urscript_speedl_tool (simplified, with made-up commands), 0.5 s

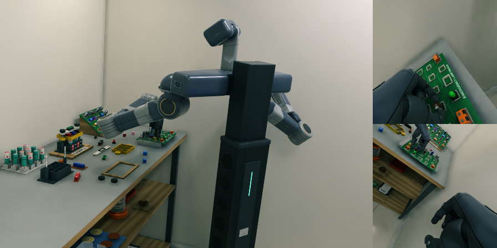R 340 487 2015, 0 100 0, -93 0 36, 11, tips 14 28 124, 15 66 125, 7 43 74, -10 40 66, -21 39 60. L -95 606 1978, 3 100 3, -24 3 -97, 8, tips 15 -29 124, 16 -60 125, 7 -45 63, -10 -43 56, -22 -42 51. Base. Camera 650, 2 26 97, 100 -9 0

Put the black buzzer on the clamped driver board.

right: speedl(in_tool([0.000, 0.000, 0.000, 0.00, 0.00, 0.00]), a=5)
right: rq_move(224)
right: set_thumb([0.000, 0.000, 0.000])
right: set_index([0.000, 0.000, 0.000])
right: set_middle([0.000, 0.000, 0.000])
right: set_ring([0.000, 0.000, 0.000])
right: set_little([0.000, 0.000, 0.000])
left: speedl(in_tool([-0.095, 0.025, -0.077, -0.01, -0.02, -0.39]), a=5)
left: rq_move(225)
left: set_thumb([0.000, -0.005, -0.001])
left: set_index([0.000, -0.002, -0.001])
left: set_middle([0.000, 0.003, 0.012])
left: set_ring([0.000, 0.005, 0.016])
left: set_little([0.002, 0.004, 0.014])
set_base([0.000, 0.000, 0.000])
